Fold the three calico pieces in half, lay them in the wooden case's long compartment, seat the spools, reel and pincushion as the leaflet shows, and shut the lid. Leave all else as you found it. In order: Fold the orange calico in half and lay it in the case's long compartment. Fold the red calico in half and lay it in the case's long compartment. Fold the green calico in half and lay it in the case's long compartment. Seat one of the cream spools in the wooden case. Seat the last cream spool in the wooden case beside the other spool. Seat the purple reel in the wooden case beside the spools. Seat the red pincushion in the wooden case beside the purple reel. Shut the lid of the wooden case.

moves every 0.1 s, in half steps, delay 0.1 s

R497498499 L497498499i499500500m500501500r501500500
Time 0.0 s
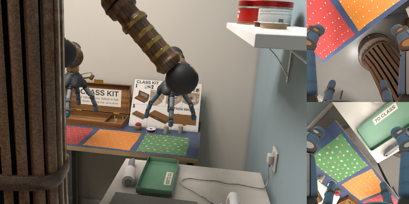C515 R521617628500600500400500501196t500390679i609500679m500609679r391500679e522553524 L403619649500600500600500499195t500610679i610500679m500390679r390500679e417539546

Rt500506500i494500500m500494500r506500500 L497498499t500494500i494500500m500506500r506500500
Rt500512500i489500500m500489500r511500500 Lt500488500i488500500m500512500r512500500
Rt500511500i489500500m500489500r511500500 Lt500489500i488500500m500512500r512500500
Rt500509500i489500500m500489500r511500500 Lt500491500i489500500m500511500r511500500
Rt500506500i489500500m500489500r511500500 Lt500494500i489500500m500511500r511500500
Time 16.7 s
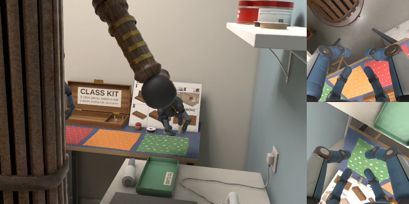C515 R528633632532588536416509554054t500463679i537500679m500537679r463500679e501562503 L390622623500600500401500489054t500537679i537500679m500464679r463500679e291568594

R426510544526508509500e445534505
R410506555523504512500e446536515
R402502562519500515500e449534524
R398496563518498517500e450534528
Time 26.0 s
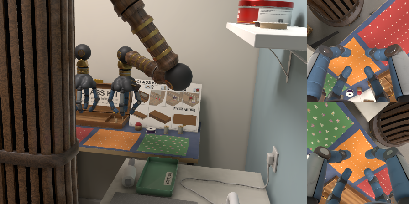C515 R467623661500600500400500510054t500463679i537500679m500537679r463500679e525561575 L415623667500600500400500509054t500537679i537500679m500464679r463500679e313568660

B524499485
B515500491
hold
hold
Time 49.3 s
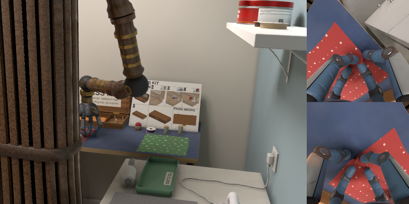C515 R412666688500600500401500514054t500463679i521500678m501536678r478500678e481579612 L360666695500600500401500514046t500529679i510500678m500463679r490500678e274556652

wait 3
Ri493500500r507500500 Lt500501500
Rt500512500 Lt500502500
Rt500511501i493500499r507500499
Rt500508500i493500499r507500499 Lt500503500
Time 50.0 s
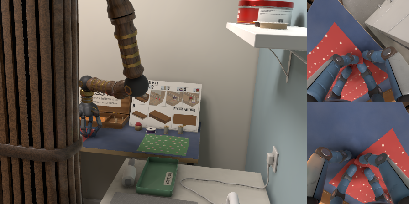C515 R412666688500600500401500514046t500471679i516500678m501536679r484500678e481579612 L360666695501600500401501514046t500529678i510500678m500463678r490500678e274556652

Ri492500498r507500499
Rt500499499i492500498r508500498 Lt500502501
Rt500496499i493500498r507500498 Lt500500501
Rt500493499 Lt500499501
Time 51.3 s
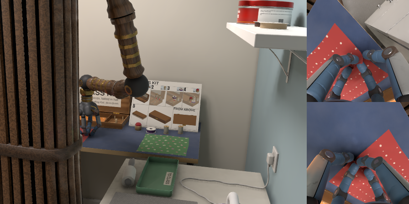C515 R412663688500600500401500514044t500474678i509500678m500537679r490500678e482579612 L360663696500600500401500514048t500530677i510500678m500463679r490500678e272554652

R502456496t500497501 L501456497
R502458496 L501458497t500499501
R502468499 L502468499
R502480499t500499500 L502480499
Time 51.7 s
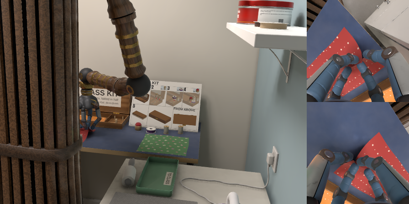C515 R412654688500600500401500514047t500471679i509500678m500537679r490500678e484579612 L359654695500600500401500514047t500530679i510500678m500463679r490500678e270552652

L502490499
R501498497
hold
hold
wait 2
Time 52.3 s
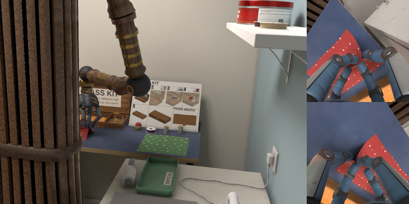C515 R412653688500600500401500514047t500470679i509500678m500537679r490500678e484579612 L359653696500600500401500514047t500530679i510500678m500463679r490500678e270552653

R502500499
hold
hold
R501488497501500497500 L501488497500498504500
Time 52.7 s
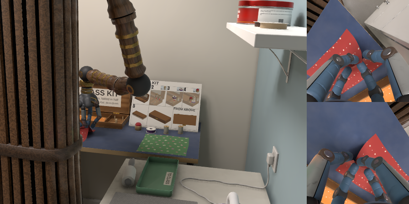C515 R412653688500600500401500514047t500470679i509500678m500537679r490500678e484579612 L360653696500600500401500514047t500530679i510500678m500463679r490500678e270552653

R502476499500500496500 L502474499501500506500
R500458504499500491500 L504458502502500508500
R501444513500500488500 L504444511503500512500
R503438528499500487500 L508438528503500512500
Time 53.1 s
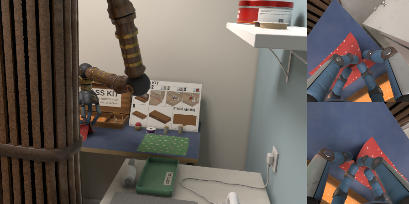C515 R412646689505600500401505514047t500470679i509500678m500537679r490500678e482578617 L360646696495600501401495514047t500530679i510500678m500463679r490500678e271551657

R506440545500500488500 L509440546503500512500e526498543
R506456564502500492500 L511456566503500510500e532500546
R508476579503500493500 L515474580506502506500e534496549
R511496584505500497500 L515496584
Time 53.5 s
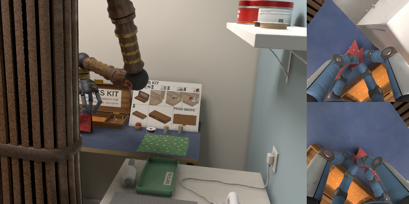C515 R413635701514599500402513514047t500470679i509500678m500537679r490500678e480572633 L361635709488599504402487514047t500529679i510500678m500463679r490500678e277550667

R510512583506500499500 L513512583505500501500
R511524577507498500500 L513524576507500500500
R512530570507498500500 L512530570508500498500
R513532564507500500500 L511534566508500498500
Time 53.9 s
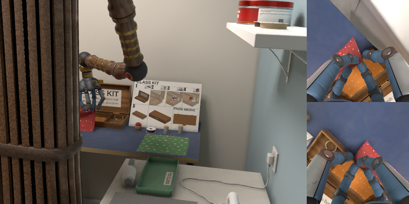C515 R415639720515599503402515514047t500470679i509500678m500537679r490500678e478565645 L364639727487599507402486514047t500529679i510500678m500463679r490500678e284550675

R512534563507500500500 L510534564507502500500
R512538563507498500500 L511536561507502500500
R511538561507498500500e483474538 L510538559508502498500
R511536554507500500500e481476535 L511536557508500498500
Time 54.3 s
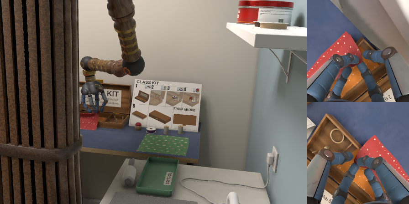C515 R417647735516598506402515514047t500470679i509500678m500537679r490500678e473560654 L367647742487599510402486514047t500529679i510500678m500463679r490500678e292551680

R512534551507500500500e476478531 L509532553506500499500
R511532549507498500500 L509530550506502499500
R512528547507498500500 L507528547508502498500
R512526544 L508524544508500498500
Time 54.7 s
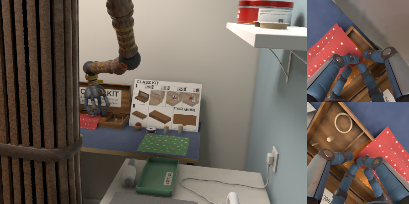C515 R418654747516598510402515514047t500470679i509500678m500537679r490500678e467555661 L369654755488598514402486514047t500529679i510500678m500463679r490500678e300551685

R511524542505500501500 L507522543507500500500
R509520539507500500500 L507520538507500500500
R510516532507498500500 L505516532
R507510519 L503510521503502498500
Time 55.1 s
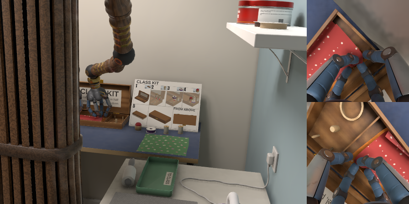C515 R420660757516598513402514514047t500470679i509500678m500537679r490500678e460551666 L370659765488598518402486514047t500529679i510500678m500463679r490500678e306551688

R504504511 L503504512
R502500503
R503500498502500499500 L502498499503500501500
hold
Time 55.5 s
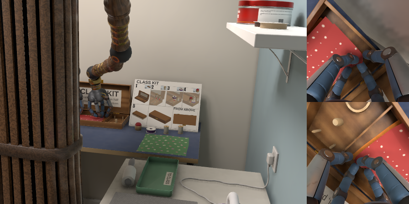C515 R420661760516598515402514514047t500470679i509500678m500537679r490500678e458550667 L370661767489598519402486514047t500529679i510500678m500463679r490500678e307551689

hold
hold
hold
R502496496
hold
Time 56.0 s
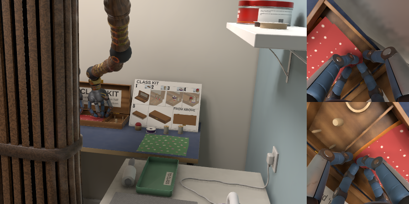C515 R420661760516597515402514514047t500470679i509500678m500537679r490500678e458550667 L370661767489597519402486514047t500529679i510500678m500463679r490500678e307551689

hold
hold
Rt500503500i521500501m500490500r480500500 Lt500497500i520500501m500510500r480500501
R501496495i524500500r477500500 Li523500501r476500501
R501494495503500501500i521500501r480500501 L501496497502500499500i520500502m500509500r479500502
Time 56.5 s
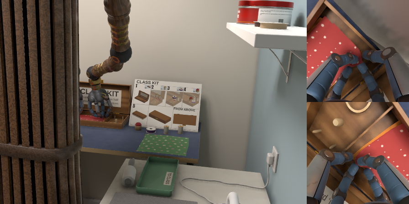C515 R420661760516597515402514514039t500472679i522500678m500531679r478500678e458550666 L370661767489597519402486514039t500527679i522500678m500469679r478500678e307551689

R502494496504500500500i506500501r494500501 L501492497504500500500i506500501r494500501
R503488501506500499500i498500501r501500501 L502488499506500499500i499500501
R502480503506498499500r503500501 L502482503506502499500i497500500r504500500
R503472505504498500500r502500500 L500474504504502500500
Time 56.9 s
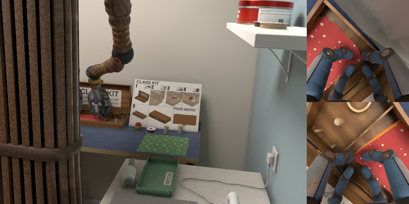C515 R420659761517597519402514514035t500473679i528500679m500527679r472500679e461552665 L371658768490597523402487514034t500527679i528500679m500473679r472500679e305551687

R504464502503500501500 L499464503503500501500e490484511
R500456488498502501500 L501454490498500501500
R500452472494502501500 L499450475494498501500
R494454448489500502500e530506491 L493454450489498502500
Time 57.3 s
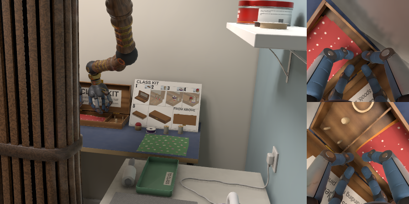C515 R420649759516597518402514515035t500473679i527500679m500527679r473500679e467553663 L370649766489597522402486514034t500527679i527500679m500473679r473500679e300548688

R492460425487500501500e531514481 L489460427488498503500
R490472410488502500500e529526466 L486470410489498502500
R491482400491502501500e527534456 L487480401489498502500
R500488400491502501500 L497488402491500501500
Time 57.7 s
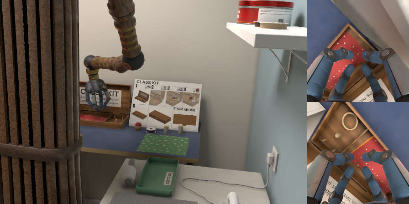C515 R418643740515598511402514514035t500473679i527500679m500527679r473500679e476559654 L367643748488598515402486514034t500527679i527500679m500473679r473500679e291549681

R516492406491502501500 L513492408491500501500
R539496418492500502500 L536496420
R562500432 L558498433496500500500
R582504442495500503500e523542409 L580500443495500499500
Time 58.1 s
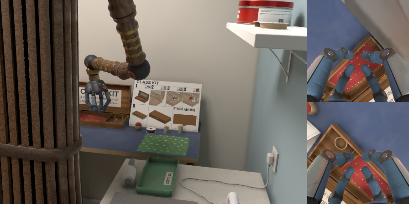C515 R426641722514599508402513514035t500473679i527500679m500527679r473500679e485568638 L374641730489599511402487514034t500527679i527500679m500473679r473500679e291553676

R592504447e494554389 L591502450
R594504451497500502500e466556385 L592504452497500499500
R593504453e444548391 L591502453496500498500
R591504453498502501500e425538403 L590500455
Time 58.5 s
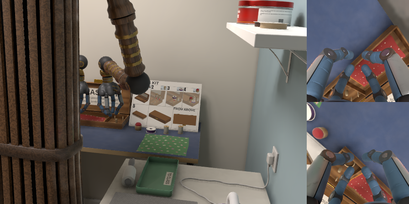C515 R446642712510599506401510514035t500473679i527500679m500527679r473500679e478580612 L395642719490599508402489515034t500527679i527500679m500473679r473500679e305559678

R589504454e411530418 L588502456498500497500
R592506452497500499500e413520436 L588504456
R596508450497500499500 L592502454498500497500
R598506450497500499500 L596502454500500496500e574510507
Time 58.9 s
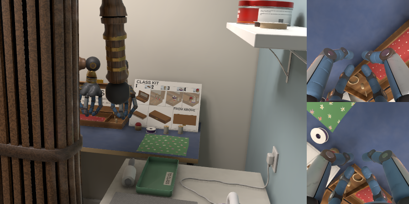C515 R466643702508600505401507514035t500473679i527500679m500527679r473500679e458585595 L415643710491599506402491515034t500527679i527500679m500473679r473500679e321563679

R598506450497500499500 L595502452500500496500e576508506
R598504450498500501500 L595502452498500497500e576506503
R597504451498500501500 L595502452497500495500e578504502
R597504451497500499500 L595502452e580500501
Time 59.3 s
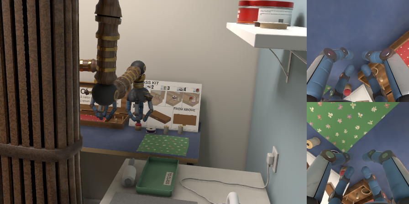C515 R488644692506600504401505514035t500473679i527500679m500527679r473500679e449585592 L436644699493600504401493514034t500527679i527500679m500473679r473500679e339564680

R594504451498500501500 L593502453500500496500e580496501
R595502452497502502500 L593502453499500494500e582492500
R595502452497502502500 L594500455e583488499
R597502451498500501500 L594500455499500494500e585484498
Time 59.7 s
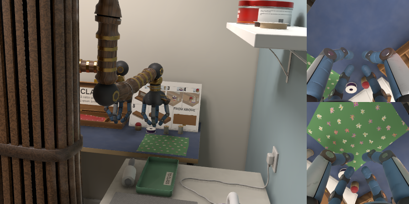C515 R510644681504600502401503515035t500473679i527500679m500527679r473500679e452585592 L458645689495600503401495514034t500527679i527500679m500473679r473500679e358562680

R595502452498500501500 L593502453
R593500453498500501500 L593500456499500494500
R592502454499500503500 L592500454497500495500
R585502456499500503500 L584500461
